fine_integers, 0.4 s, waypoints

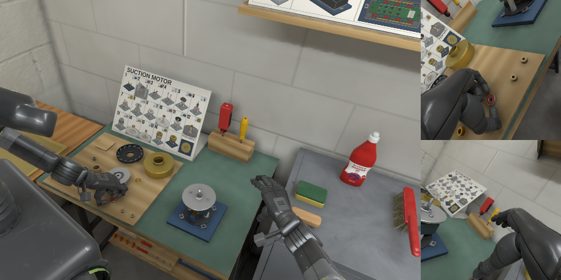R 553 -189 153, 34 55 -76, 50 58 64, 96, tips 15 -12 123, 21 106 124, 4 106 125, -13 107 122, -28 104 102. L 324 248 5, 0 0 -100, -95 31 0, 18, tips 17 -23 107, 17 -70 107, 6 -43 75, -10 -41 66, -21 -39 60. Base. Camera -24 -387 868, 63 43 -64, 61 -79 7
55331,-18855,15252,9324,26567,10094,9600,1495,-1206,12306,2109,10567,12423,397,10635,12532,-1252,10671,12162,-2814,10438,10222,32383,24786,529,-18411,25445,-57,1838,1696,-2339,10651,1690,-7020,10727,584,-4334,7451,-960,-4054,6591,-2148,-3911,5992,0,0,0

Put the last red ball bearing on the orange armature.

55286,-18862,15288,9325,26565,10105,9600,1492,-1200,12307,2112,10562,12425,393,10631,12533,-1256,10666,12164,-2816,10434,10224,32433,24771,166,-18436,25452,-38,1442,1690,-2836,10616,1707,-6594,10787,630,-4336,7435,-964,-4078,6595,-2132,-3908,5996,-9,5,5
